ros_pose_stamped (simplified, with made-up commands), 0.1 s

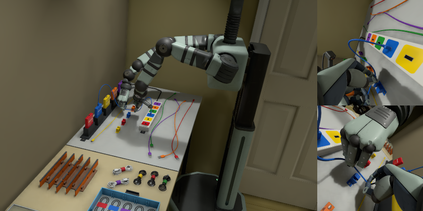R 568 34 38, -1 1 -100, 12 99 1, 0, tips 15 34 91, 16 44 91, 5 38 53, -8 36 47. L 500 40 50, 33 -4 -94, 13 99 0, 0, tips 13 -35 105, 15 -42 105, 5 -38 53, -9 -37 47. Base. Camera 252 1654 945, 7 -88 -46, -99 -12 10
right_pose: {position: {x: 0.5676, y: 0.0343, z: 0.0376}, orientation: {x: -0.061, y: -0.998, z: -0.003, w: 0.004}}
right_gripper: {position: 0.0000}
right_thumb: {thumb_x: 0.0148, thumb_y: 0.0336, thumb_z: 0.0907}
right_index: {index_x: 0.0159, index_y: 0.0442, index_z: 0.0915}
right_middle: {middle_x: 0.0054, middle_y: 0.0381, middle_z: 0.0527}
right_ring: {ring_x: -0.0083, ring_y: 0.0360, ring_z: 0.0469}
left_pose: {position: {x: 0.5001, y: 0.0401, z: 0.0500}, orientation: {x: 0.065, y: 0.983, z: -0.011, w: 0.171}}
left_gripper: {position: 0.0000}
left_thumb: {thumb_x: 0.0128, thumb_y: -0.0348, thumb_z: 0.1049}
left_index: {index_x: 0.0150, index_y: -0.0420, index_z: 0.1053}
left_middle: {middle_x: 0.0051, middle_y: -0.0378, middle_z: 0.0529}
left_ring: {ring_x: -0.0085, ring_y: -0.0365, ring_z: 0.0467}
base: {forward: 0.0000, left: 0.0000, turn_left: 0.000}

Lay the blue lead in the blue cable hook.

right_pose: {position: {x: 0.5685, y: 0.0336, z: 0.0346}, orientation: {x: -0.063, y: -0.998, z: -0.003, w: 0.004}}
right_thumb: {thumb_x: 0.0155, thumb_y: 0.0401, thumb_z: 0.0870}
right_index: {index_x: 0.0167, index_y: 0.0382, index_z: 0.0878}
right_middle: {middle_x: 0.0054, middle_y: 0.0373, middle_z: 0.0534}
left_pose: {position: {x: 0.4979, y: 0.0387, z: 0.0467}, orientation: {x: 0.065, y: 0.983, z: -0.011, w: 0.169}}
left_thumb: {thumb_x: 0.0140, thumb_y: -0.0478, thumb_z: 0.0998}
left_index: {index_x: 0.0167, index_y: -0.0296, index_z: 0.1000}
left_middle: {middle_x: 0.0051, middle_y: -0.0379, middle_z: 0.0528}
left_ring: {ring_x: -0.0085, ring_y: -0.0358, ring_z: 0.0471}
base: {forward: -0.0001, left: 0.0000, turn_left: 0.000}
